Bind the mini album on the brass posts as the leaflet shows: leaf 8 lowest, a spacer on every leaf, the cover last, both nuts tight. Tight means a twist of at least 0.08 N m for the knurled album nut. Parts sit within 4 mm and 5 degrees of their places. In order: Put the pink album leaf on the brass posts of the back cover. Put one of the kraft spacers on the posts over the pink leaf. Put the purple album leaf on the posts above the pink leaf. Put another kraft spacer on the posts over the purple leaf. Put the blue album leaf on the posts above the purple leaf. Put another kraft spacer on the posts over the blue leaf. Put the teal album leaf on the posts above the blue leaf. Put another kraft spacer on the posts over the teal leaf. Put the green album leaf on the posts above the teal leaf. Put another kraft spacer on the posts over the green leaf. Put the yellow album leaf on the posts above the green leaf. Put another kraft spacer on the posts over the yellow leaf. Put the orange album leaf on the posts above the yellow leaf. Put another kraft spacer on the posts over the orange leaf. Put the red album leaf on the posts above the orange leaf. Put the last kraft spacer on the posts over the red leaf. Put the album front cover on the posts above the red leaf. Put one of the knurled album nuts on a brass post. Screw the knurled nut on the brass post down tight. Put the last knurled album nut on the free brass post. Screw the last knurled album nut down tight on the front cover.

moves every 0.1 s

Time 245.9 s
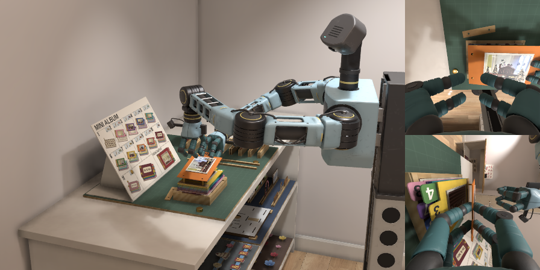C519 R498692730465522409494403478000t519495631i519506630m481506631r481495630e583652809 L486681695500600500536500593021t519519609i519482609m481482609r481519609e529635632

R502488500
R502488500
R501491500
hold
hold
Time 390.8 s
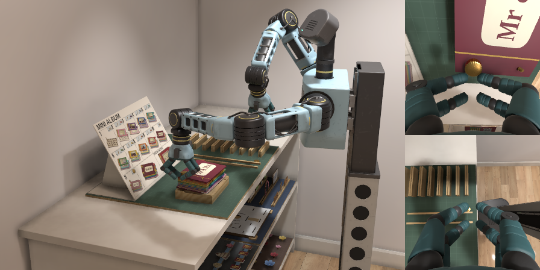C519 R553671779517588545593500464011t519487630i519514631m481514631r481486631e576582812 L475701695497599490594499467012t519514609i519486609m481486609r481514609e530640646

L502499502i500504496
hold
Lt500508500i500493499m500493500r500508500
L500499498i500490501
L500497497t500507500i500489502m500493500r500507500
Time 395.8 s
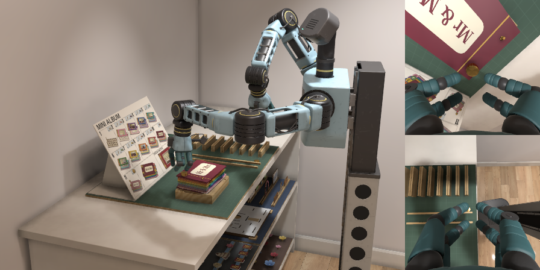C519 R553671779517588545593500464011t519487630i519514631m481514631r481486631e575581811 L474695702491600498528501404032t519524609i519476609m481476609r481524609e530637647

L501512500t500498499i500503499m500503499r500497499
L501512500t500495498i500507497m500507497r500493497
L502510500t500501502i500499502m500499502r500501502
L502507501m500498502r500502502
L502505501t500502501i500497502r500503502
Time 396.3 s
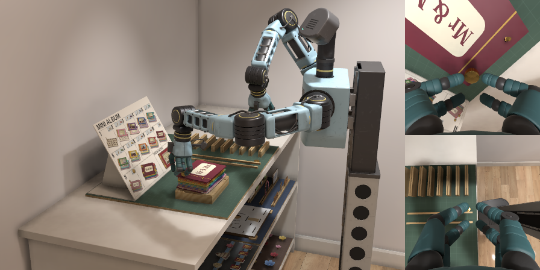C519 R553671779517588545593500464011t519487630i519514631m481514631r481486631e575581811 L474700702491600498528501404025t519521609i519480608m481480608r481520608e530639647

L501504501
hold
hold
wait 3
L501500501
hold
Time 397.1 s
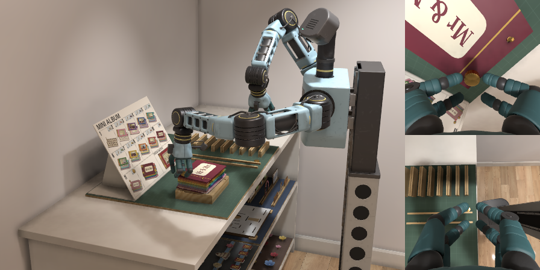C519 R553671779517588545593500464011t519487630i519514631m481514631r481486631e575581811 L474701702491600498528501404027t519522609i519478609m481478609r481521609e530640647

hold
hold
hold
L502500500
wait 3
L501498501
L501497501t500495500i500505500m500505500r500495500
hold
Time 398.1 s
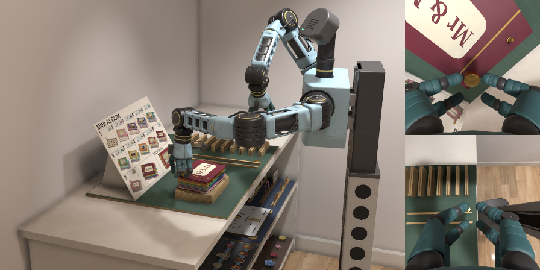C519 R553671779517588545593500464011t519487630i519514631m481514631r481486631e575581811 L474701702491600498528501404025t519521609i519479609m481479609r481521609e530640647

Lm500505500r500495500
Lt500501500i500501500m500501500r500499500
Lt500496497i500507495m500506495r500494495
Lt500494495i500510493m500509493r500491493
Lt500495497i500508495m500506495r500494495
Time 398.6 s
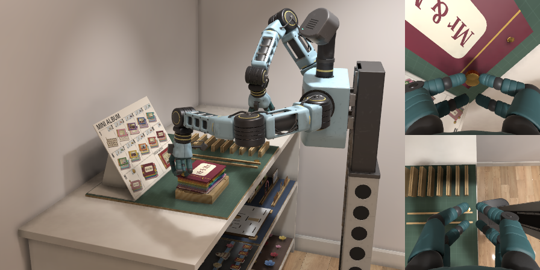C519 R553671779517588545593500464011t519487630i519514631m481514631r481486631e575581811 L474701702491600498528501404016t519516607i519484608m481489605r481511605e530639647

Lt500495498i500508496m500504498r500496498
Lm500501501r500499501
hold
Lt500496498i500507496
Lm500499501r500501501
Lt500497499i500506497
hold
Lm500499501r500501501
Lm500499501r500501501
L501499501500505500500i500505497
L500499503500515500500
L500499505500525500500
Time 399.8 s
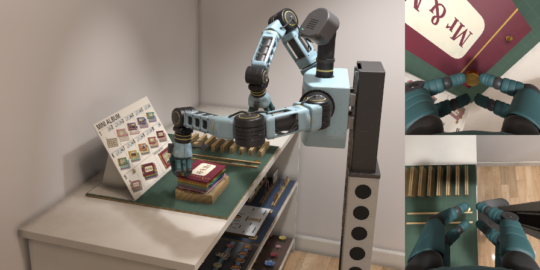C519 R553671779517588545593500464011t519487630i519514631m481514631r481486631e575581811 L474701702491600499523501403016t519516608i519483609m481489606r481511606e530640647

L500499506500533500500
L501499507500537500500i500506497
L501499508500539501500t500496498i500507496m500501499r500499499
L502499508500539501500e498497501
L503499508500539501500
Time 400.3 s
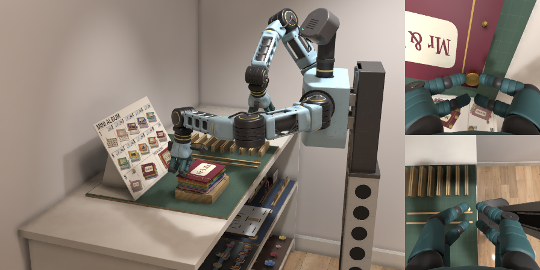C519 R553671779517588545593500464011t519487630i519514631m481514631r481486631e575581811 L474701705491600503470501405016t519516608i519484609m481489606r481510605e530640647

L504499508500539500500
L505499508500539500500
L506499507500539500500
L506499507500539500500
L507499507500538500500
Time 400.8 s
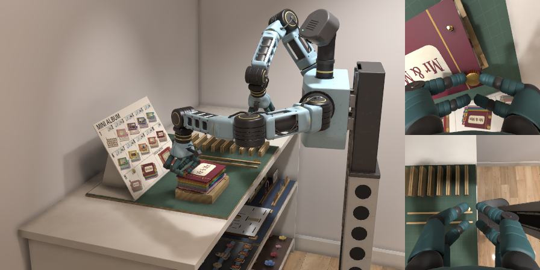C519 R553670779517588545593500464011t519487630i519514631m481514631r481486631e576582812 L475701707494600508423501437016t519516608i519484609m481490605r481510605e530640647

L507499507500538500500
L508499506500538500500
L509499505500538500500
L501499501500496500500
hold
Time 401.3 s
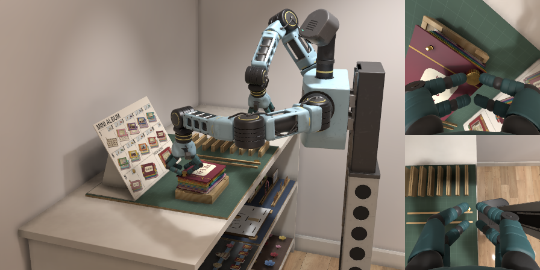C519 R553671779517588545593500464011t519487630i519514631m481514631r481486631e576582812 L477701708498600510402501478016t519517609i519484609m481490605r481510605e530640647

hold
hold
hold
hold
hold
hold
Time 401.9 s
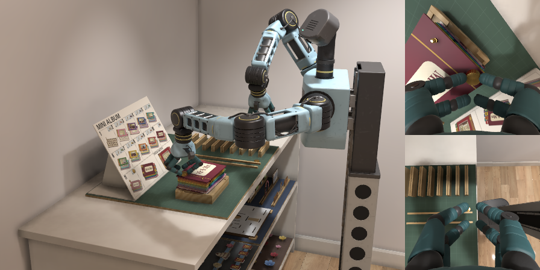C519 R553670779517588545593500464011t519487630i519514631m481514631r481486631e576582812 L476701708497599510407501463016t519517609i519484609m481490605r481510605e530640647

L502499502499504500500
L503499502499511501500
L504499502499517501500
L504499502499519500500
L505499502499520500500
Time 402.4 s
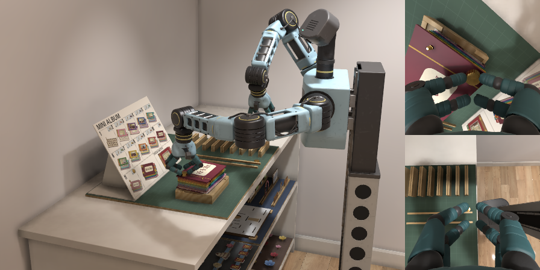C519 R553670779517588545593500464011t519487630i519514631m481514631r481486631e576582812 L477701708498600509402500482016t519516608i519484609m481490605r481510605e530641647

L505499502499521500500
L505499502500522500500
L505499502500521500500
L505499502500521500500
L505499501500521500500
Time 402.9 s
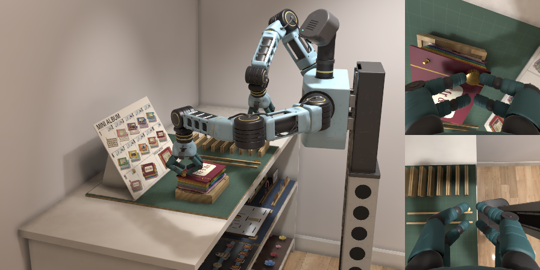C519 R553670779517588545593500464011t519487630i519514631m481514631r481486631e576582811 L478701708501600509401500514016t519516608i519484609m481490605r481510605e530641647

L505499501499521500500
L505499501499521500500
L505499501499521500500
L505499501500522500500e499496501
L505499501500522500500e499498502
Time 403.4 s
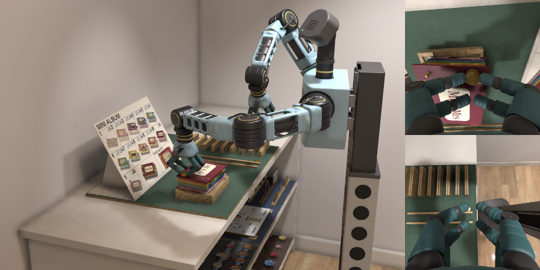C519 R553671779517588545593500464011t519487630i519514631m481514631r481486631e576582811 L480701708504600508410500544016t519516608i519484609m481490605r481510605e530641647

L505499500500521500500e499497501
L505499500500521500500e499499501
L505499500500521500500
L505499500500521500500
L504499499499521500500
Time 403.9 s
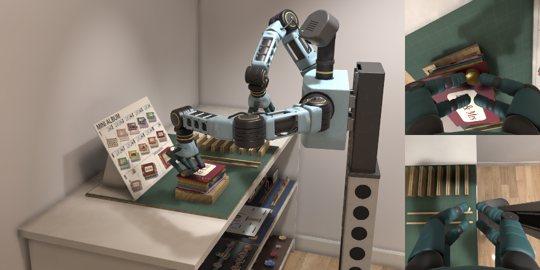C519 R553671779517588545593500464011t519487630i519514631m481514631r481486631e576582812 L481701707506600507428499570016t519516608i519484609m481490605r481510605e530640647

L504499499499521500500
L504499499499522500500
L504499500500517500500
L503499500500510500500
hold
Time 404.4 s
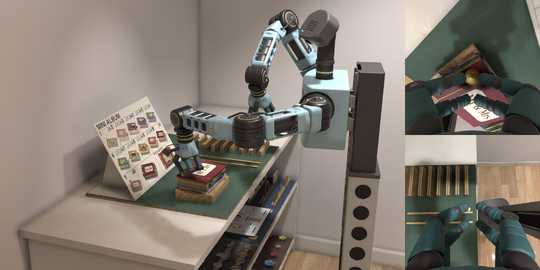C519 R553671779517588545593500464011t519487630i519514631m481514631r481486631e576582812 L482701706508600506448499585016t519516608i519483609m481490605r481510605e530640647

hold
Li500506497m500499501r500501501
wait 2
L502499501499503501500
L503499500499510501500
L503499499500517500500
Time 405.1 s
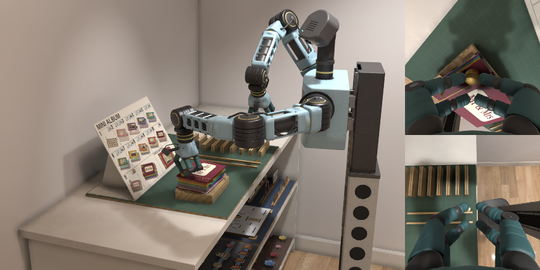C519 R553671779517588545593500464011t519487630i519514631m481514631r481486631e576582812 L482701706507600505454499589016t519516608i519483609m481489606r481511606e530640647

L503499498500520500500
L503499498500521500500
L503499498499522500500
L503499498499522500500
L502499498500522500500
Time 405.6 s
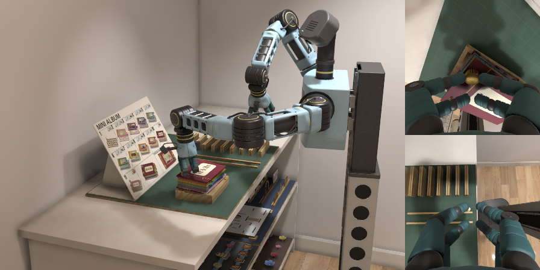C519 R553671779517588545593500464011t519487630i519514631m481514631r481486631e576582812 L482701704509600502484500599016t519516608i519483609m481489606r481511606e529641648

L502499498500522500500
L502499497500522500500
L502499497500522501500t500497498i500506496
L501499497500522501500
L501499497500522500500
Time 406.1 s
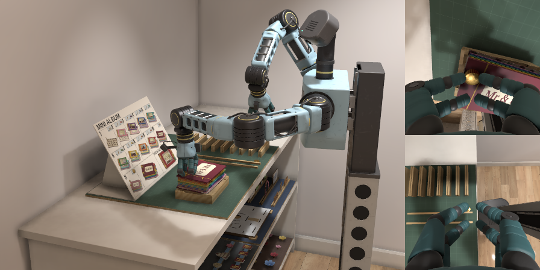C519 R553671779517588545593500464011t519487630i519514631m481514631r481486631e576582812 L482701703509600499517499599016t519516608i519483609m481489606r481511606e530641647

L501499498500522500500
L501499498500522500500
L501499498500522500500
L501499498500518500500
L501499499500512501500
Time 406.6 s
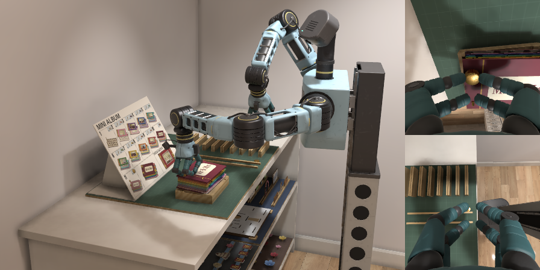C519 R553671779517588545593500464011t519487630i519514631m481514631r481486631e576582812 L482701702509600497546499589016t519516608i519483609m481489606r481511606e530641648

Li500507496
hold
L501499501499500500500
hold
hold
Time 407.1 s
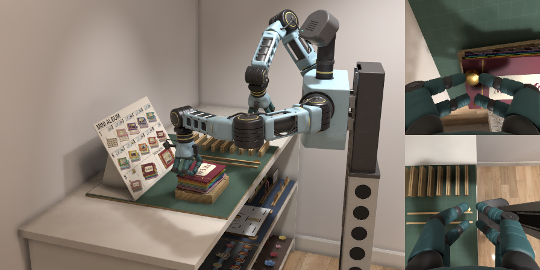C519 R553671779517588545593500464011t519487630i519514631m481514631r481486631e576582812 L482701701508600496548500588016t519516608i519483609m481489606r481511606e529641648

L502499501500501500500t500496498i500508495m500502499r500498499
L501499500500506500500t500492494i500514489m500508494r500493494
L501500499500513500500t500488490i500520483m500513489r500487489e500496500
L500500498500518500500m500511491r500489491
L500499498500520501500t500487491i500520484m500509494r500491494
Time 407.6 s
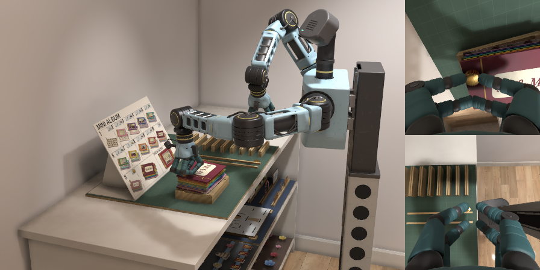C519 R553670779517588545593500464011t519487630i519514631m481514631r481486631e576582811 L482701701508600495561499579014t519515607i519484608m481495602r481505602e529640648

L500499498500521501500m500508495r500492495
L499499498500521500500t500489494i500517488m500505498r500495498
L499499499500521500500t500492497i500514492m500502500r500498500
L499499499500521500500t500494497i500511494m500499501r500501501
L499499499500521500500
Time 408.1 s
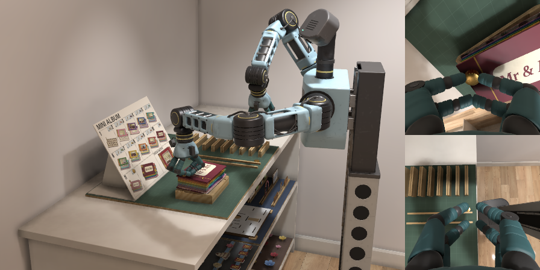C519 R553671779517588545593500464011t519487630i519514631m481514631r481486631e576582811 L481701700505600493582500557015t519515608i519484609m481493605r481507604e529640648

L499500499500520500500t500492495i500513491m500502498r500498498
L499500499500514500500r500497498
L500500500
hold
L501500500500501500500
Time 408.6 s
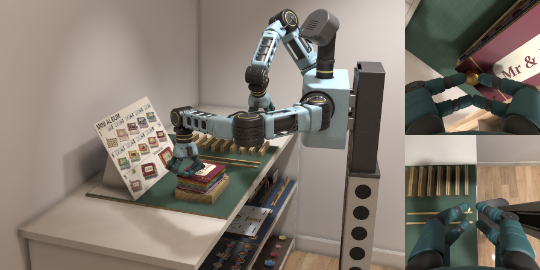C519 R553671779517588545593500464011t519487630i519514631m481514631r481486631e576582811 L480701700504600492590499544015t519515608i519484609m481494604r481506604e529640648

hold
hold
Lt500491494i500515490m500504497r500496497
L501499500500503500500
L500499500500509500500
L499499500500516500500
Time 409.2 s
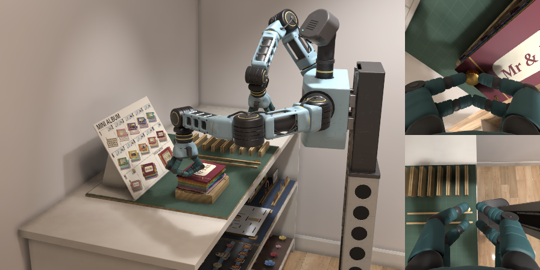C519 R553671779517588545593500464011t519487630i519514631m481514631r481486631e576582811 L480701699504600492593499538015t519515608i519484609m481494604r481506604e529640648

L499499500500519500500
L498499500500521500500
L498499500500521500500t500493496i500512493m500501500r500499500
L498499500500521501500i500511493r500500501
L498499500500521501500
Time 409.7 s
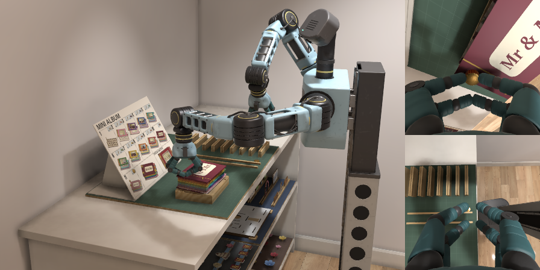C519 R553671779517588545593500464011t519487630i519514631m481514631r481486631e576582811 L478701699501600492600500508015t519515609i519484609m481493605r481506605e529640648

L498500500500521500500m500501499r500499499
L498500501500521500500
L499500501500517500500
L500500500500511500500i500512492m500502498r500498498
Lt500491495i500514491m500504497r500496497
